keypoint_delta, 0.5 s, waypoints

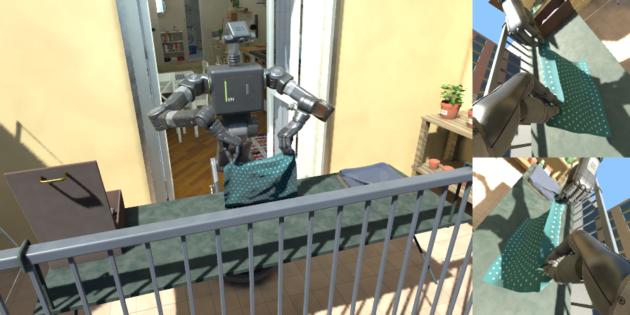R -38 605 1297, 1 100 -6, 100 0 9, 0, tips 14 38 124, 19 50 125, 4 50 125, -12 47 122, -28 49 109. L 197 604 1360, 3 100 -6, 91 0 42, 0, tips 16 -42 125, 24 -51 126, 4 -51 125, -13 -47 122, -28 -49 109. Base. Camera 1623, -2 42 91, 100 4 0

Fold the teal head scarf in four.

R508509472499499499499499499t504529487i500483493m500493496r500500500l500500500 L508508471500500500500500500t503471486i495517492m501507496r500500499l500500500 B500500500
